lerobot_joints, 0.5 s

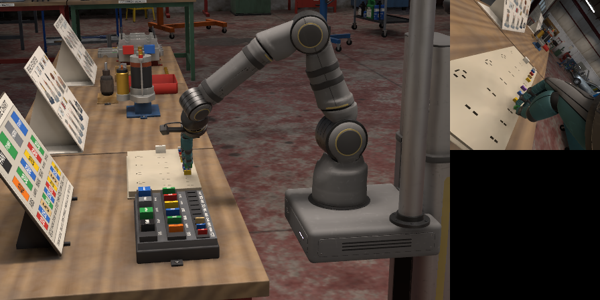R joints -4 11 -14 119 -49 54 111, 414 -171 46, 0 -7 -100, 1 -100 7, 0, tips 12 33 104, 20 45 105, 5 47 104. Torso joints 444. Base. Camera 534 1672 628, -11 -95 -29, -99 12 -1
{"j1.pos": -4.2, "j2.pos": 10.8, "j3.pos": -14.0, "j4.pos": 118.5, "j5.pos": -48.6, "j6.pos": 54.2, "j7.pos": 110.9, "grip.pos": 0, "thumb_x.pos": 11.9, "thumb_y.pos": 33.3, "thumb_z.pos": 104.0, "index_x.pos": 20.2, "index_y.pos": 44.8, "index_z.pos": 105.4, "middle_x.pos": 4.9, "middle_y.pos": 47.1, "middle_z.pos": 104.5, "t1.pos": 443.9, "forward.pos": 0.0, "left.pos": 0.0, "turn_left.pos": 0.0}

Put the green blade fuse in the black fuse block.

{"j1.pos": -15.1, "j2.pos": 9.5, "j3.pos": -5.3, "j4.pos": 114.9, "j5.pos": -41.7, "j6.pos": 71.5, "j7.pos": 121.0, "grip.pos": 0, "thumb_x.pos": 14.4, "thumb_y.pos": 50.7, "thumb_z.pos": 96.6, "index_x.pos": 18.2, "index_y.pos": 36.4, "index_z.pos": 102.2, "middle_x.pos": 4.5, "middle_y.pos": 39.9, "middle_z.pos": 100.9, "t1.pos": 443.9, "forward.pos": 0.1, "left.pos": 0.2, "turn_left.pos": 0.0}
